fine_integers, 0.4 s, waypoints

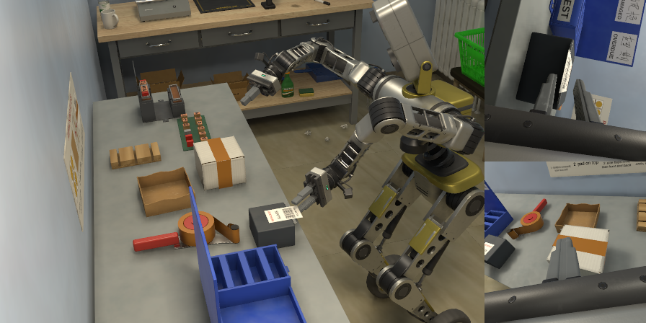R 516 -295 252, 88 26 -39, 28 -96 0, 0. L 541 101 81, 93 30 -19, 21 -2 98, 26. Base. Camera 1227 1328 1096, -33 -79 -52, -91 42 -6
51575,-29549,25232,-24704,-3567,-16385,0,54068,10145,8093,12439,15654,13696,2583,0,0,0

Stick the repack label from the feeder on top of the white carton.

51565,-29551,25200,-24712,-3567,-16373,0,54174,10235,8117,12429,15642,13698,0,16,1,-1
